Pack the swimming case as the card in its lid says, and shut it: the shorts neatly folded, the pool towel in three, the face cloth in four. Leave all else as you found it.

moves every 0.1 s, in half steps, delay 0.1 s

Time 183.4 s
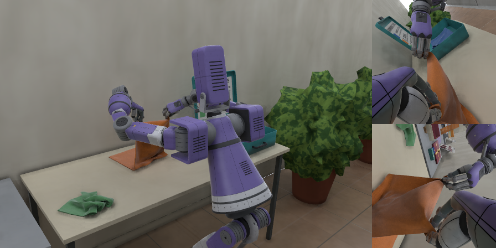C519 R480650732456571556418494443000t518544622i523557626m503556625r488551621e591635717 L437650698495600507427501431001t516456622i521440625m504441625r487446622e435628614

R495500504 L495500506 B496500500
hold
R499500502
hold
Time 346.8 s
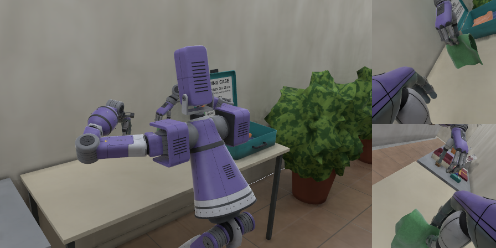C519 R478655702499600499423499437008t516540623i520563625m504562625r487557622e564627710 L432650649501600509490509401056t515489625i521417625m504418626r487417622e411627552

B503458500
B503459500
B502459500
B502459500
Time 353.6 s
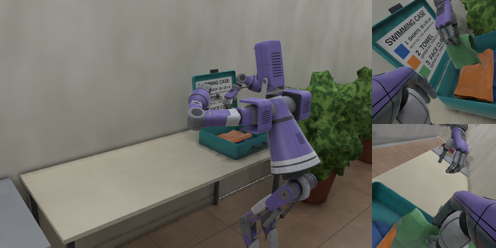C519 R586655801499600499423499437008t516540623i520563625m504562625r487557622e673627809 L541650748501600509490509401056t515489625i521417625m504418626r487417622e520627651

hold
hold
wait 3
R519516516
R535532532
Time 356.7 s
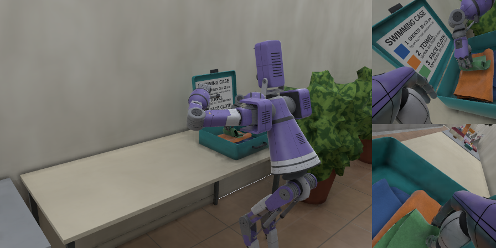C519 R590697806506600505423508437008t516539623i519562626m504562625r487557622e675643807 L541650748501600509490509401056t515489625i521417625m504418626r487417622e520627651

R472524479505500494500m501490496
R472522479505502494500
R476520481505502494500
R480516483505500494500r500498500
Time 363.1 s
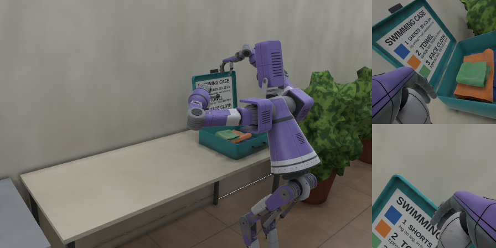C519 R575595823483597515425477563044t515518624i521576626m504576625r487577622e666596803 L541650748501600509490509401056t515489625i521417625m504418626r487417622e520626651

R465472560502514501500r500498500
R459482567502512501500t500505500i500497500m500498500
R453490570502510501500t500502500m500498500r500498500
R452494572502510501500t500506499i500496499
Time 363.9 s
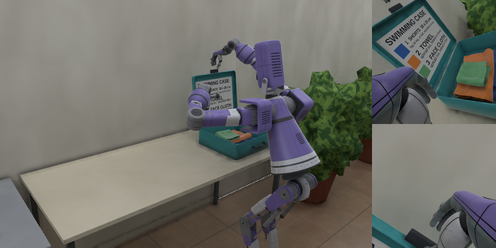C519 R560589848485597517437477574037t515521624i521573625m504573625r487574622e638588791 L541650748501600509490509401056t515489625i521417625m504418626r487417622e520627651

R501500503
hold
hold
hold
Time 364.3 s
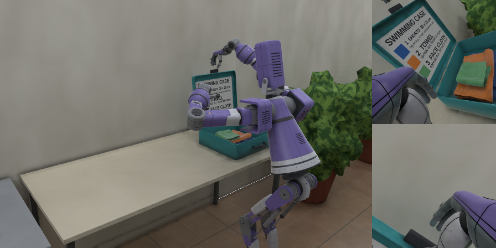C519 R560589848484597518437476574038t515521624i521573625m504573625r487574622e638588791 L541650748501600509490509401056t515489625i521417625m504418626r487417622e520627651

hold
R502500501
hold
hold
R495506504502500501500t500501500i500498500m500498500r500498500
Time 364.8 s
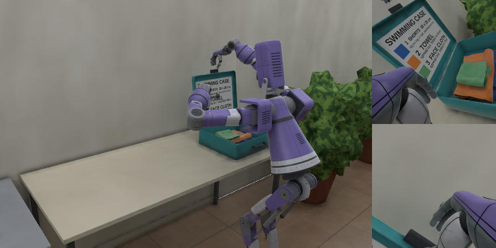C519 R560589848484597518437476574038t515521624i521573625m504573625r487574622e638588791 L541650748501600509490509401056t515489625i521417625m504418626r487417622e520627651

R492514512t500505500i500497500r500497500
R488518514502500501500t500502500i500498500m500498500
R488516514t500506499i500497499m500498499r500496500
R494518508498500499500t501515496i500491498m500495498
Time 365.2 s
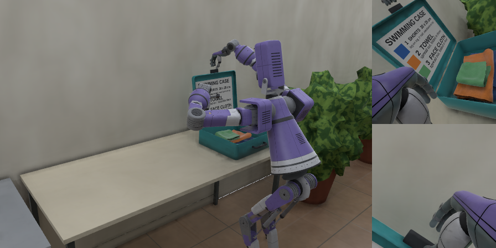C519 R559591850484597519437475574033t515524624i521571625m504571625r487571622e637589791 L541650748501600509490509401056t515489625i521417625m504418626r487417622e520627651

R496522503496500498500t500504500i500496500m500495500r500495500
R498524499496500495500i500498501m500497501
R500522500496500495500t499494502i500499501m500498501r500496500
R500516500496500495500t500499500i500499500m500499500
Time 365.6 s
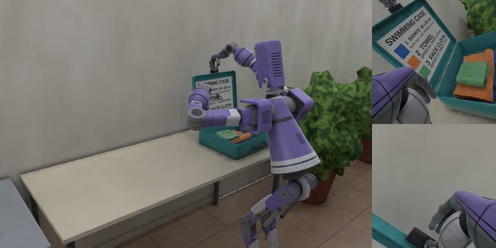C519 R558595851485597517437478574021t515530623i521566625m504567625r487567622e636591791 L541650748501600509490509401056t515489625i521417625m504418626r487417622e520627651

R500512500495500497500t501509498i500495499m500497499r500497500
R501508498496500498500t500501500i500499500m500498500
R501508498497500496500t500502500i500499500m500499500
Rt501511497i500494498m500497499r500497500
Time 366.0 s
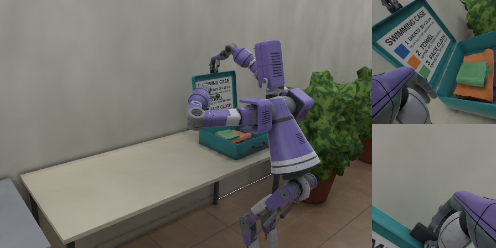C519 R558598851488598514437481575016t515532623i521563625m504564625r487563622e635592791 L541650748501600509490509401056t515489625i521417625m504418626r487417622e520627651

R499506502t502522491i500487495m500494497
Rt503525489i499486495m500493497
Rt503521492i499491497
R498500504t502517494i499492498m500498500r500498500
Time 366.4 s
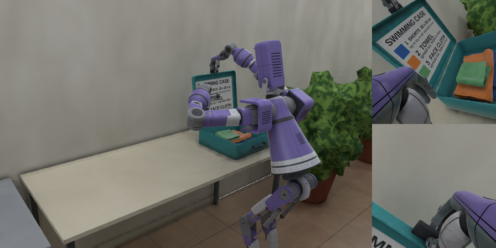C519 R559599850489599513436483575007t515537622i521558623m504559623r487560622e634592791 L541650748501600509490509401056t515489625i521417625m504418626r487417622e520627651

R504498497t502516494
R510498489t502513495i500494498m500499500
R519496481t502507497i500496498m500499500r501496498
R524496472t501502499i501498499m500501500r501497499e549498523
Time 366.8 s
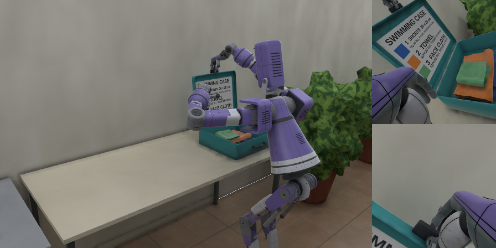C519 R559599849489598513436483575006t515538622i520559624m504560624r487560622e637592792 L541650748501600509490509401056t515489625i521417625m504418626r487417622e520627651

R530496464t501500500i501499499
R534496459500500500500t500501500i500496499m500499500r500498499
R538498452501500503500t501504499i500495499
R543500446503500504500t501508498i499493498m500498500
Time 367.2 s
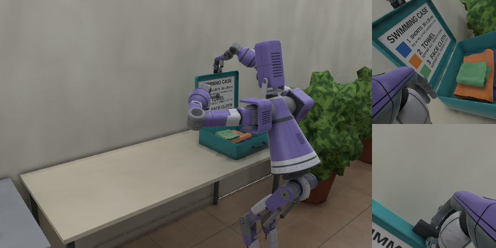C519 R565598842489598514436482575008t515537622i521560624m504561624r488560622e648593798 L541650748501600509490509401056t515489625i521417625m504418626r487417622e520627651

R548502441506500505500m500498500
R547506439509500509500t501506499
R548510437511500510500t501504499i500495499e575510511
R551512436512500511500t502503500i500497500m500499500r500499500
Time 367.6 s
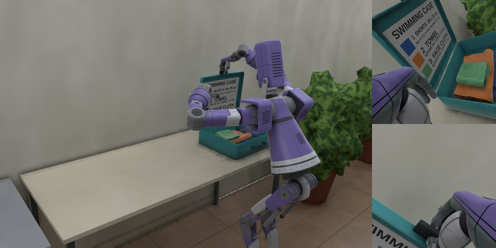C519 R575597830484597520438474574006t514538622i520559624m504560624r487560622e663595802 L541650748501600509490509401056t515489625i521417625m504418626r487417622e520627651

R547514439512500511500t502501500i500498500
R543516443512498511500t502499501i500499500m500501500
R539518446512498511500t501498501
R536520451511500510500t501497501i501500500
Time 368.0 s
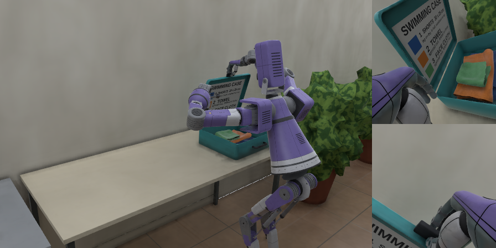C519 R586600818475592530441461571008t514537623i520559625m504560625r487560622e678598803 L541650748501600509490509401056t515489625i521417625m504418626r487417622e520627651

R530520459510500507500t501497501i500501500m500501501r501500500
R523518469506500505500i500501500
R511510483503500504500i500501500r500499500
Rt501497501
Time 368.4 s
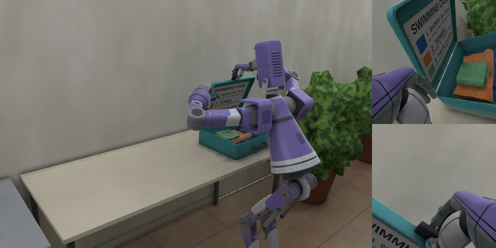C519 R593603809469588537444452567010t514536623i521560625m504561625r488560622e686601803 L541650748501600509490509401056t515489625i521417625m504418626r487417622e520627651

Rm500499500
hold
hold
R494502504
B499500500
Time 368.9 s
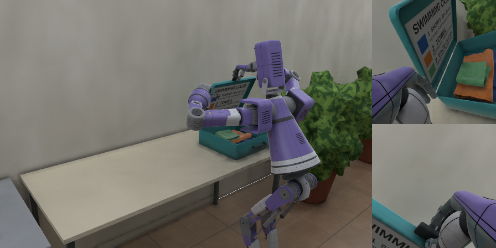C519 R593603808468587537444451567011t514535624i521560625m504561625r487559622e686601803 L541650748501600509490509401056t515489625i521417625m504418626r487417622e520627651

R493504505 B497500500
R492504507t501497501i500501501m500501500r500504500 B496500500
R491504509t502496501 B496500500
R490502511r500503500 B495500500
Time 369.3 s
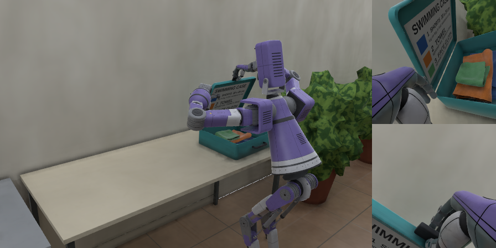C519 R593603808469587537444452567012t514534624i521561625m504561625r487561622e687601803 L542650747501600509490509401056t515489625i521417625m504418626r487417622e521627650

R489502512t502496501 B494500500
R486504513t502496501e496498500 B493500500
R486504515t502495501 B492500500
R485504517 B491500500
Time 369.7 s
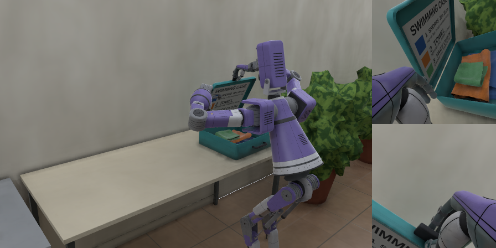C519 R593603808469588537444452567013t514533624i521561626m504562625r487562622e687601801 L544650745501600509490509401056t515489625i521417625m504418626r487417622e522627648

R485504517 B491500500
R482504518 B490500500
R481504519 B489500500
R480504521 B488500500
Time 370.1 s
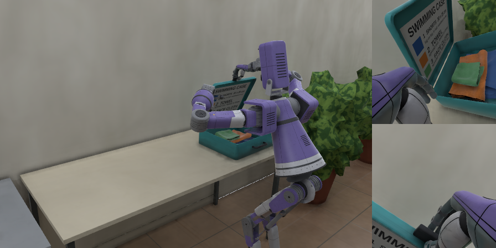C519 R593603808469588537444452567016t514531624i521561626m504562625r487562622e688602798 L546650742501600509490509401056t515489625i521417625m504418626r487417622e524627645

R480504521 B488500500
R479504523t503498501 B487500500
R478504525t503498500 B486500500
R478504525t503499500 B486500499
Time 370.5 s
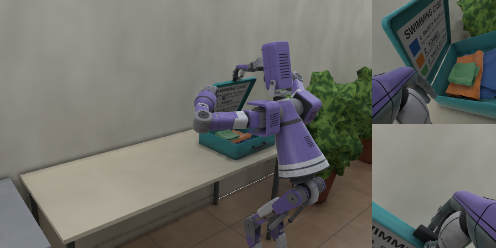C519 R593603808469588537444452567016t515530625i521561626m504562625r487562622e689602794 L549650737501600509490509401056t515489625i521417625m504418626r487417622e528627641

R477504527 B485500499
R476504528 B484500500
R476502528e486500502 B484500500
R476502526t501500501e488498501 B484500500
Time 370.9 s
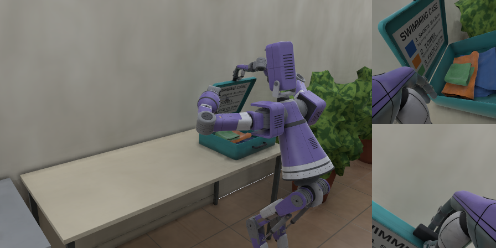C519 R594603808469588537444452567016t516531624i521561626m504562625r487562622e691603790 L554650732501600509490509401056t515489625i521417625m504418626r487417622e532627636

R475502527 B484500500
R476502528 B483500500
R478502529t500502500 B483500500
R478502529t499503499 B482500500
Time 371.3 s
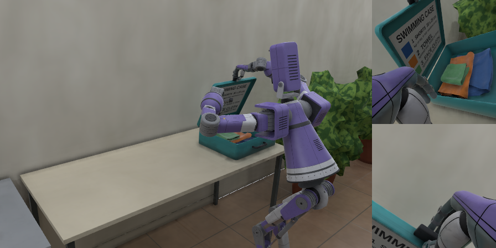C519 R593603808469588537444452567017t516529625i521561626m504562625r487562622e691602785 L558650727501600509489509401056t515489625i521417625m504418626r487417622e536627631

R478502529 B483500500
R476500528t499503499 B483500499
R476500530t499503499 B482500499
R478500529 B482500500
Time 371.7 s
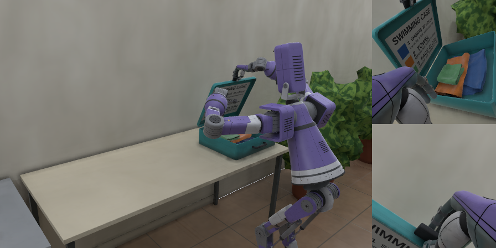C519 R593603808469588537444452568016t516531625i521561626m504562625r487562622e692603779 L563650721501600509489509401056t515489625i521417625m504418626r487417622e541627625

R479500528t498503499 B483500500
R479500528 B483500500
R477502527e486496497 B483500500
R480502526t499501500 B483500500
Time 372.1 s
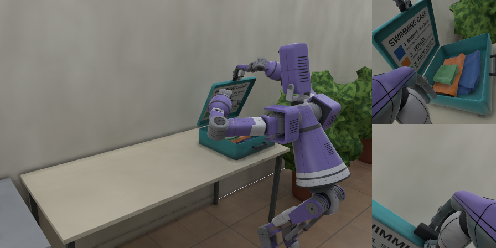C519 R594603808469588537444452567014t515533624i521561626m504562625r487562622e692604773 L567650715501600509489509401056t515489625i521417625m504418626r487417622e545627619

R480500526 B483500500
R480500526t500499500 B484500500
R478500525 B484500500
R481500524 B484500500
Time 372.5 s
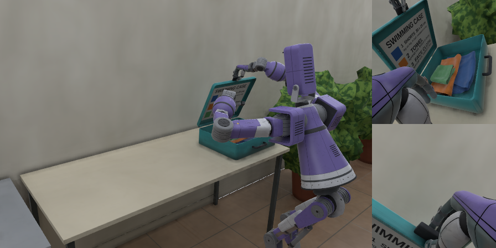C519 R594603808469588537444452568014t514533624i521561626m504562625r487562622e692603767 L572650710501600509489509401056t515489625i521417625m504418626r487417622e550627613

R482500522 B485500500
R485500521 B486500499
R482500522 B486500499
R485500521 B486500500
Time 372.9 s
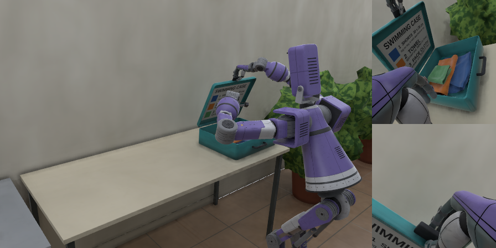C519 R594604808469588537444452568014t514532624i521561626m504562625r487562622e691603761 L576650705501600509489509401056t515489625i521417625m504418626r487417622e554627608

R485500517 B487500500
R485500517 B488500500
R485500520 B489500500
R486500518 B490500500
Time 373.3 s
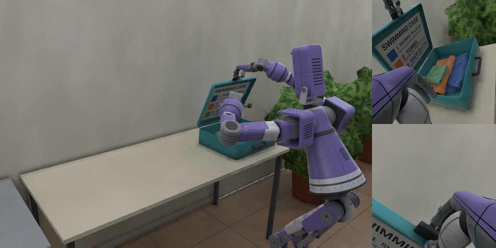C519 R594603807469588537444452567014t514532624i521561626m504562625r487562622e690603755 L579650700501600509489509401056t515489625i521417625m504418626r487417622e558627604

R488502514 B490500500
R489500512 B491500500
R490500511 B492500500
R490500511 B493500500
